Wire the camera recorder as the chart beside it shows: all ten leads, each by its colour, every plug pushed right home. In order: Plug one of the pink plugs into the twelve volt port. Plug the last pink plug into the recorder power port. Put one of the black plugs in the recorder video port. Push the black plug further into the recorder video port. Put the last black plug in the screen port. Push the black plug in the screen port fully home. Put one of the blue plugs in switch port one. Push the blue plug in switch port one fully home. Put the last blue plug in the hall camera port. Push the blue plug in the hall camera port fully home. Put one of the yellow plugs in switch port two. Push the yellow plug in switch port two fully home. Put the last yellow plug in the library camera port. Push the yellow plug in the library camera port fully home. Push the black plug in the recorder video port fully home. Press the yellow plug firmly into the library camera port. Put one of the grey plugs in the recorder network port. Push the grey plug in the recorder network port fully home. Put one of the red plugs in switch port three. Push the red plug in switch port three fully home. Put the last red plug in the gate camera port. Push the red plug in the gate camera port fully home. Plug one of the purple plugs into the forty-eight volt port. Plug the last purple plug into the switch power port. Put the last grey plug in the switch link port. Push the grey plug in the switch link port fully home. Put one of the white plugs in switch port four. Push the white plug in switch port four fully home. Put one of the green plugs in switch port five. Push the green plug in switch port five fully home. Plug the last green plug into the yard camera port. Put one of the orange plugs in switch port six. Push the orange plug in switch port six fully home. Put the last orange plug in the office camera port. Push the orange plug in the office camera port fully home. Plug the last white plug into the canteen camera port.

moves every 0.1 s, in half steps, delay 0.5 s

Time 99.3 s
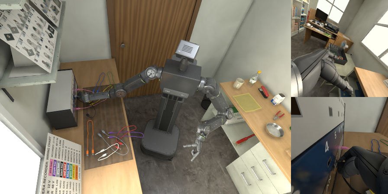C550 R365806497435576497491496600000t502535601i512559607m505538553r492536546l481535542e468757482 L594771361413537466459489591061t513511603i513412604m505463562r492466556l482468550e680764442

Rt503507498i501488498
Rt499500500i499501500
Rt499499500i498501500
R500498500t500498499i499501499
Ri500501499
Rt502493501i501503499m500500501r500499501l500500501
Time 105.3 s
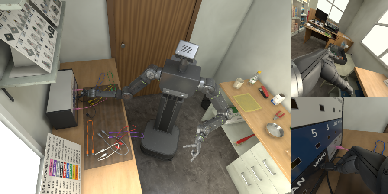C550 R372808504438577485476499597000t512534606i514544606m505536562r492534555l483533550e481771489 L593771360414537466459489591061t513511603i513412604m505463562r492466556l482468550e680764442

R508488483t501508497i501491497m500500497r500500498l500500498
R502490486t502510497i501489496r500500498
R498494490t502511496i502488495m500500497r500500498l500501498
R493496493t503513495i503486494r500500498
R490498493t503514495i503485494m500500498r500500498l500501498
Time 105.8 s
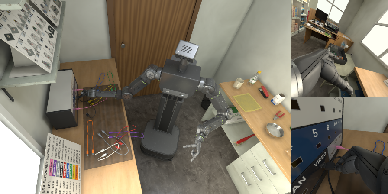C550 R373808503438577485476499597000t512536605i515543605m505537559r492534553l482533548e482771488 L593771360414537466459489591061t513511603i513412604m505463562r492466556l482468550e680764442

Rt503515494i503483493m500501498r500501498
Rt504515494i504482492
Rl500501499
Rr499501499
hold
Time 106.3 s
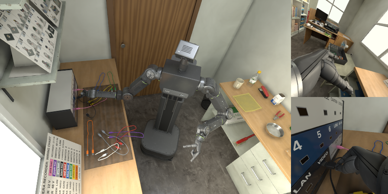C550 R373806501438577485476499597000t510537604i514544606m505537554r492534549l482534545e482771487 L593771360414537466459489591061t513511603i513412604m505463562r492466556l482468550e680764442

hold
R494502492r500501499
R494502489
R495502488
R495502488
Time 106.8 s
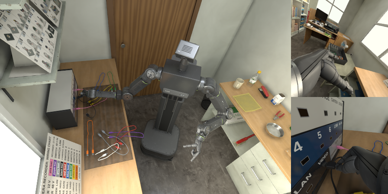C550 R373806501438577485476499597000t510538604i514544606m505538553r491535547l482535543e482771487 L593771360414537466459489591061t513511603i513412604m505463562r492466556l482468550e680764442

R494502486
R492500488
R489500488
R485502489
hold
